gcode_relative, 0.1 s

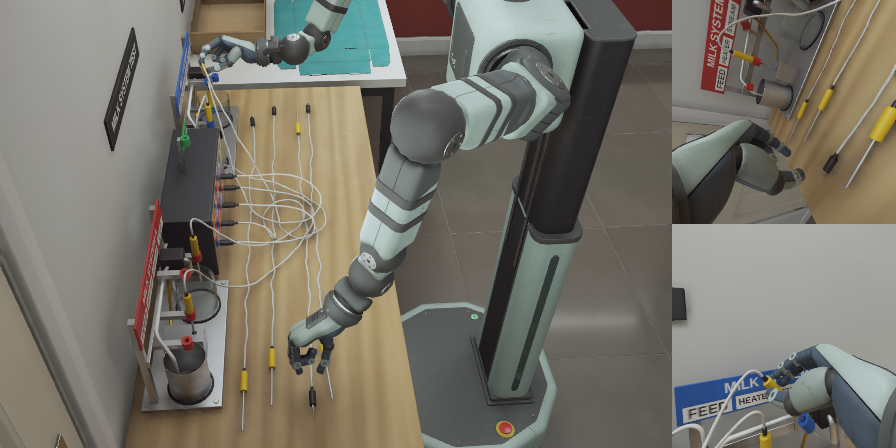R 625 -304 221, 77 52 -37, 64 -63 43, 12, tips 14 28 104, 20 53 105, 5 53 105, -9 36 47. L 425 433 84, 1 33 -94, -100 1 -1, 12, tips 13 -22 104, 12 -57 105, 5 -36 62, -8 -34 55. Base. Camera 437 1113 1039, -6 -73 -68, -100 7 1

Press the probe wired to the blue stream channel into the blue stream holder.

T1 G91 G1 X0.9 Y1.0 Z1.2 A0.0 B0.0 C0.0 S14.1
T2 G91 G1 X0.0 Y0.0 Z0.0 A0.0 B0.0 C0.0 S11.2
